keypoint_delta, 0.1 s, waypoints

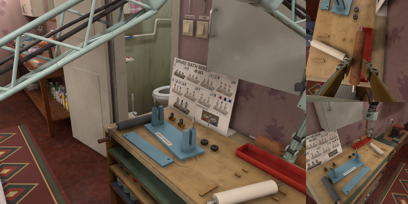R 454 454 673, -13 98 15, 82 2 57, 41. Base. Camera 591, 0 38 92, 100 0 0

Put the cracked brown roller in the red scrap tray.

R522542530511500510495498499 B500499500
